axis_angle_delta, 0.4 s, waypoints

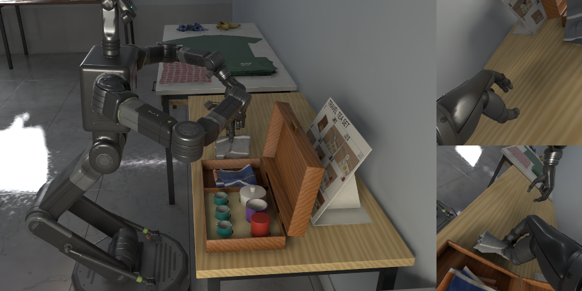R 444 -73 116, 0 0 -100, 0 100 0, 0, tips 15 31 123, 23 46 124, 6 46 125, -10 43 56, -22 42 51. L 492 234 113, 0 0 -100, -90 43 0, 45, tips 15 -17 125, 24 -77 125, 6 -77 126, -10 -40 66, -21 -39 60. Base. Camera 300 -1622 870, 5 89 -45, 100 -7 -1

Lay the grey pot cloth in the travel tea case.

right position: -0.1 -13.3 -3.6; rotation: 1.00 -0.05 0.00 5.4; gripper: 0.0; thumb: 0.5 4.0 -1.9; index: -0.7 -1.9 -1.0; middle: -0.3 -1.9 -1.3; ring: 0.0 0.0 0.0; little: 0.0 0.0 0.0
left position: 0.0 -0.1 0.0; gripper: 4.5; thumb: 0.0 0.0 0.0; index: 0.0 0.0 0.0; middle: 0.0 0.0 0.0; ring: 0.0 0.0 -0.1; little: 0.0 0.0 0.0
base: 0.0 0.0 0.0
